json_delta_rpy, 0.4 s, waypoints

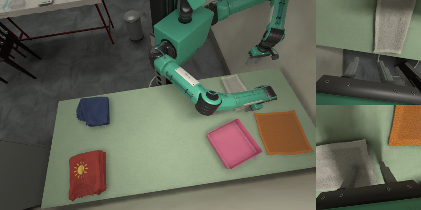R 639 6 27, -8 5 -100, 83 -55 -9, 56. L 485 213 164, 0 0 -100, -62 -79 0, 49. Base. Camera 526 -647 947, -33 25 -91, 71 70 -6

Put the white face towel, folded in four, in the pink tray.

{"right": {"position": {"x": -1.0, "y": 0.1, "z": -9.8}}, "left": {"position": {"x": 0.1, "y": -0.1, "z": -0.1}}, "base": {"forward": 0.1, "left": 0.1, "turn_left": 0.0}}
